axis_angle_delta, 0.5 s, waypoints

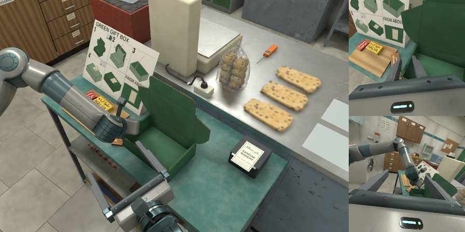R 452 -152 345, 27 95 -13, 96 -25 14, 128. L 691 80 113, 61 37 -70, 51 -86 -1, 38. Base. Camera 254 -506 933, 52 43 -74, 65 -76 0

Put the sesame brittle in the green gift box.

right position: 0.0 0.1 0.0; rotation: -0.82 -0.57 0.00 0.1
left position: 0.2 6.4 -1.6; rotation: -0.35 0.91 0.23 17.3; gripper: 6.3
base: 0.0 0.0 0.0
